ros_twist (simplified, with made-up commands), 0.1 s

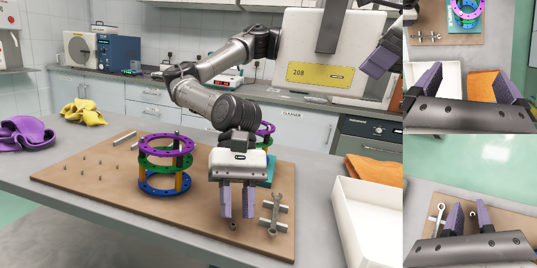R 693 -130 55, 57 24 -79, 40 -92 0, 26. L 435 64 296, -7 -45 -89, -98 19 -2, 94. Camera 1055 -87 317, -89 -29 -34, -34 94 8

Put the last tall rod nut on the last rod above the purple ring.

right_twist: {linear: {x: 0.002, y: 0.002, z: -0.068}, angular: {x: 0.00, y: -0.01, z: 0.18}}
right_gripper: {position: 0.026}
left_twist: {linear: {x: 0.000, y: 0.000, z: 0.000}, angular: {x: 0.00, y: 0.00, z: 0.00}}
left_gripper: {position: 0.094}
